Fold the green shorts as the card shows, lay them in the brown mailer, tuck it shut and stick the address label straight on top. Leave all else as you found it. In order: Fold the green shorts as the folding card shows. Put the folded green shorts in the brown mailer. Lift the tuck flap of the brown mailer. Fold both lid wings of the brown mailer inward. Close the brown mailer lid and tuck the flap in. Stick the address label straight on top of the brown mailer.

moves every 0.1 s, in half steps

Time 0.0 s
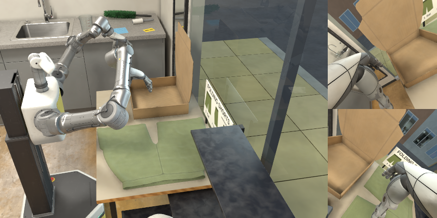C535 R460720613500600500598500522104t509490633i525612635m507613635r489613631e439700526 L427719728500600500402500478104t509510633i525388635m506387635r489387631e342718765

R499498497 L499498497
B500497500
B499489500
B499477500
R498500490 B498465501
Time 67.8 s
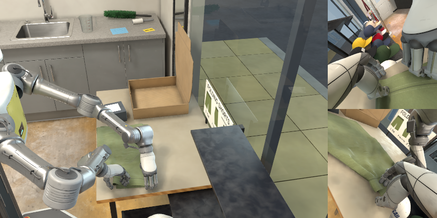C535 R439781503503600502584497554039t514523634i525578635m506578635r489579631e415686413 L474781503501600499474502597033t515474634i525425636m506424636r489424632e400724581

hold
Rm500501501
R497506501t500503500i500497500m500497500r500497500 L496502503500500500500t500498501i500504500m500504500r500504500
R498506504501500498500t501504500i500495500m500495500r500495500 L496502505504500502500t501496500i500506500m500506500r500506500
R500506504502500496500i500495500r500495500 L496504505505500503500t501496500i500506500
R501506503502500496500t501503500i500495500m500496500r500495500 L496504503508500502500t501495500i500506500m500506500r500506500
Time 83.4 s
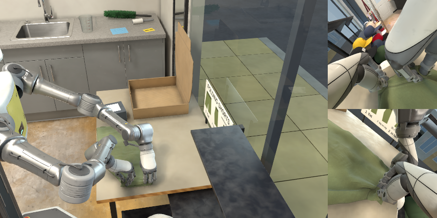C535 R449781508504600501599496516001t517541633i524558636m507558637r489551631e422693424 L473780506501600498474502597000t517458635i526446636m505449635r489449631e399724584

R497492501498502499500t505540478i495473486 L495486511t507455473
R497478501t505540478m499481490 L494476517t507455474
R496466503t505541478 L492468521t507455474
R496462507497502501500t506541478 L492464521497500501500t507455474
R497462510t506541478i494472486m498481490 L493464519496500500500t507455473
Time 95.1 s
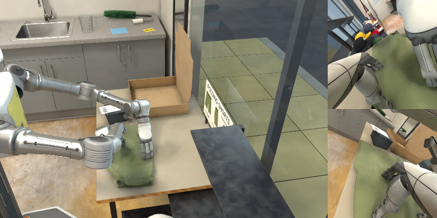C535 R430782558501600502529498596100t509492633i525609636m507608635r488609631e434690458 L468782560501600498477502597099t509507633i525392635m507392635r489391631e387731627

L498504499t500499501m500499500
Rt500502501 Lt500499501
Rm500501501
Rt500502501 L497506501t500498501
Li499499500
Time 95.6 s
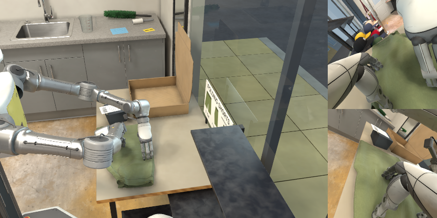C535 R430782558501600502529498596099t509493634i525609636m507608635r488609631e434690458 L468782560501600498477502597099t509507634i525392635m507392635r489391631e387731626

Rt500502500
Lm500499501
Lr501500500
Ri500500499 Lt500499500
hold
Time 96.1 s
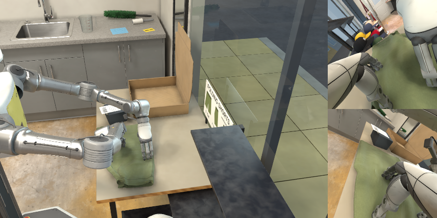C535 R430782558501600502529498596099t509493633i525609635m507608635r488609631e434690458 L468782560501600498477502597099t509506634i524391635m506392636r489391631e387731626

Rt501504501i500498500m500499500r500498500 Li501501500m500501500r500502500
Rt501506501i500495501m500496500r500495500 Lt501495500i501505500m500504500r499505500
Ri500492501m500495500 L497504501
Ri500494500m500495500r500495500 Li500505500m500505500r500505500
Rt501505500i500495500m500494500r500495500 Lt501494500i500505500m500505500r500505500
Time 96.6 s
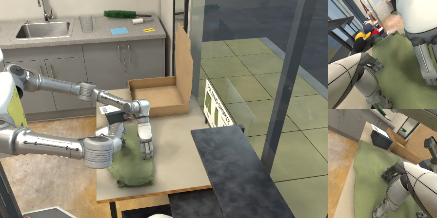C535 R430782558501600502529498596093t510495634i525602635m507606635r488603631e434690458 L468782560501600498477502597093t510504633i525396635m506394635r489395631e387731626

Ri500495500m500494500r500495500 Lt501494500i500505500m500505500r500505500
Rt501506500i500494500r500495500 Lt501493500i500505500m500506500r500505500
Rt501507501i500494500m500494501r500495500 L499506502t501493500i500506500m500506500r500506500
Rt501508501i500494500m500494501r500495500 Lt501493500i500506500m500506500r500506500
Ri500493501m500494501r500495500 L497504501t501493501i500506501m500506501r500506500
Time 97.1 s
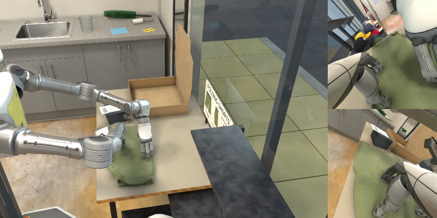C535 R430782558501600502529498596084t510499633i525596635m507601635r489595631e434690458 L468782560501600498477502597079t511497633i525402635m506401635r489403631e387731626

Ri500494500r500495500 Lt501493501i500507501m500506501r500506500
R496508498t501506500i500494500m500495500r500495500 Li500506500r500506500
Rt501506500m500495500r500495500 Li500504500m500505500r500505500
R496506498t501506500i500495500r500495500 Li500504500m500505500r500505500
Rt501507500i500494500m500495500r500495500 Li500505500m500505500r500505500
